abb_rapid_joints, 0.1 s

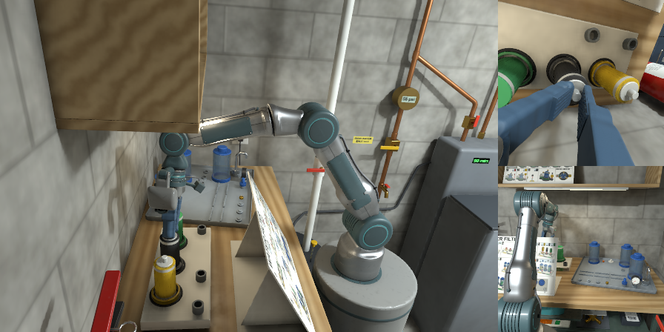R joints -33 29 75 18 73 8, 517 398 154, -9 28 -95, -33 90 30, 12. Torso joints 61. Base. Camera 51 1014 720, 34 -84 -42, -91 -40 7
MoveAbsJ [-32.8,28.7,75.0,17.6,72.5,7.8], vmax, fine, tool0;
g_MoveTo 12.4;
Set_torso [60.8];
Set_base [0.0,0.0,0.0];

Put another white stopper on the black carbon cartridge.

MoveAbsJ [-32.8,28.7,75.0,17.5,72.5,7.9], vmax, fine, tool0;
g_MoveTo 27.4;
Set_base [0.2,0.1,0.0];
